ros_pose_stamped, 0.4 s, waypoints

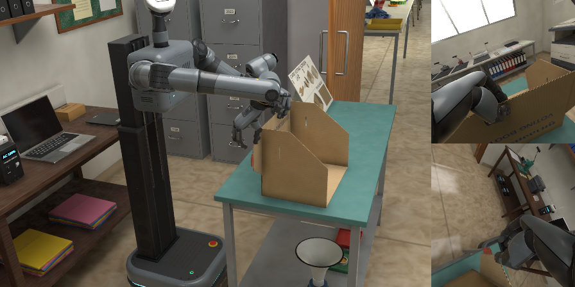R 526 -254 266, 4 25 -97, -81 -56 -18, 23, tips 17 27 123, 25 66 124, 6 67 124, -14 67 121. L 547 14 268, 12 -35 -93, -99 2 -14, 0, tips 17 -33 122, 23 -46 123, 6 -46 123, -13 -48 121. Base. Camera 1085 -1610 937, -41 81 -41, 90 43 -7
right_pose: {position: {x: 0.5264, y: -0.2536, z: 0.2659}, orientation: {x: -0.882, y: 0.454, z: 0.040, w: 0.121}}
right_gripper: {position: 0.0227}
right_thumb: {thumb_x: 0.0168, thumb_y: 0.0271, thumb_z: 0.1231}
right_index: {index_x: 0.0253, index_y: 0.0662, index_z: 0.1243}
right_middle: {middle_x: 0.0056, middle_y: 0.0665, middle_z: 0.1241}
right_ring: {ring_x: -0.0143, ring_y: 0.0666, ring_z: 0.1213}
left_pose: {position: {x: 0.5466, y: 0.0145, z: 0.2685}, orientation: {x: 0.677, y: -0.711, z: 0.174, w: 0.080}}
left_gripper: {position: 0.0000}
left_thumb: {thumb_x: 0.0174, thumb_y: -0.0329, thumb_z: 0.1218}
left_index: {index_x: 0.0234, index_y: -0.0459, index_z: 0.1231}
left_middle: {middle_x: 0.0056, middle_y: -0.0459, middle_z: 0.1233}
left_ring: {ring_x: -0.0126, ring_y: -0.0479, ring_z: 0.1214}
base: {forward: 0.0000, left: 0.0000, turn_left: 0.000}

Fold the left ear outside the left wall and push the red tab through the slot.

right_pose: {position: {x: 0.5256, y: -0.2425, z: 0.2110}, orientation: {x: -0.890, y: 0.437, z: 0.041, w: 0.121}}
right_gripper: {position: 0.0180}
right_thumb: {thumb_x: 0.0168, thumb_y: 0.0321, thumb_z: 0.1221}
right_index: {index_x: 0.0253, index_y: 0.0642, index_z: 0.1243}
right_middle: {middle_x: 0.0056, middle_y: 0.0655, middle_z: 0.1241}
right_ring: {ring_x: -0.0143, ring_y: 0.0656, ring_z: 0.1213}
left_pose: {position: {x: 0.5499, y: 0.0142, z: 0.2555}, orientation: {x: 0.678, y: -0.711, z: 0.168, w: 0.082}}
left_thumb: {thumb_x: 0.0212, thumb_y: -0.0632, thumb_z: 0.1081}
left_index: {index_x: 0.0216, index_y: -0.0278, index_z: 0.1129}
left_middle: {middle_x: 0.0056, middle_y: -0.0374, middle_z: 0.1185}
left_ring: {ring_x: -0.0129, ring_y: -0.0482, ring_z: 0.1214}
base: {forward: 0.0002, left: 0.0000, turn_left: -0.001}
